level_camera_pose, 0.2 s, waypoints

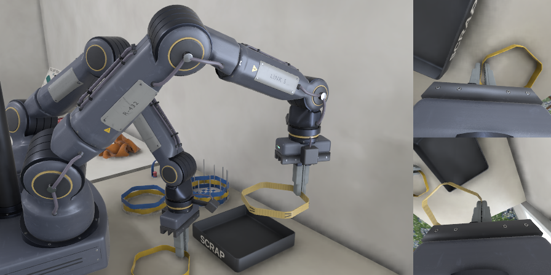R 208 375 773, 0 100 0, 98 0 19, 0. L -70 560 812, 0 100 0, -47 0 -88, 10. Base. Camera 576, 0 31 95, 100 1 0
R552594443500600500598500519000 L483640453500600500453500412010 B500500500

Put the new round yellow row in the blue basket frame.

L483640453501600500453501412001
